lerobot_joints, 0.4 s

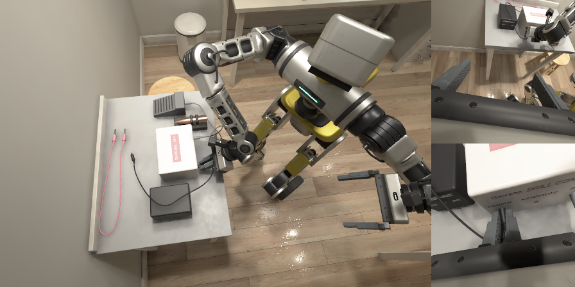R joints 107 8 -128 112 -120 83 141, 456 -90 49, 61 -34 -71, -49 -87 0, 11. L joints -27 61 79 142 -61 87 -3, 270 284 279, 57 -55 -61, -68 -73 2, 110. Torso joints 326. Base. Camera 631 162 903, -28 -31 -91, -78 63 3
{"right_j1.pos": 107.2, "right_j2.pos": 7.6, "right_j3.pos": -127.7, "right_j4.pos": 112.3, "right_j5.pos": -120.2, "right_j6.pos": 83.4, "right_j7.pos": 141.0, "right_grip.pos": 10, "left_j1.pos": -27.5, "left_j2.pos": 61.0, "left_j3.pos": 78.7, "left_j4.pos": 141.6, "left_j5.pos": -60.7, "left_j6.pos": 87.0, "left_j7.pos": -3.5, "left_grip.pos": 100, "t1.pos": 325.6, "forward.pos": 0.0, "left.pos": 0.0, "turn_left.pos": 0.0}

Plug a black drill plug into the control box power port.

{"right_j1.pos": 107.2, "right_j2.pos": 7.7, "right_j3.pos": -127.7, "right_j4.pos": 112.3, "right_j5.pos": -120.2, "right_j6.pos": 83.4, "right_j7.pos": 140.9, "right_grip.pos": 25, "left_j1.pos": -27.5, "left_j2.pos": 61.1, "left_j3.pos": 78.7, "left_j4.pos": 141.5, "left_j5.pos": -60.7, "left_j6.pos": 87.0, "left_j7.pos": -3.5, "left_grip.pos": 100, "t1.pos": 325.5, "forward.pos": 0.1, "left.pos": 0.0, "turn_left.pos": 0.0}
